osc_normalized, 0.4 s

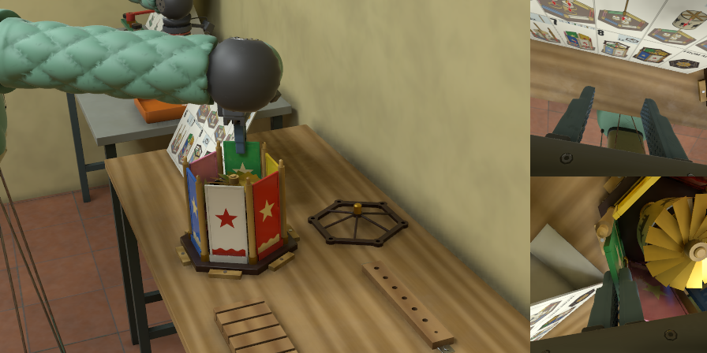R 664 -69 205, 0 0 -100, -49 -87 0, 4. L 607 225 272, 0 0 -100, 0 -100 0, 50. Base. Camera 192 -1670 920, 28 86 -43, 94 -33 -4

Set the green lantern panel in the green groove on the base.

[-0.005, 0.003, -0.040, 0.000, 0.000, 0.000, 1.00, 0.000, 0.000, 0.000, 0.000, 0.000, 0.000, 0.09, 0.000, 0.000, 0.000]
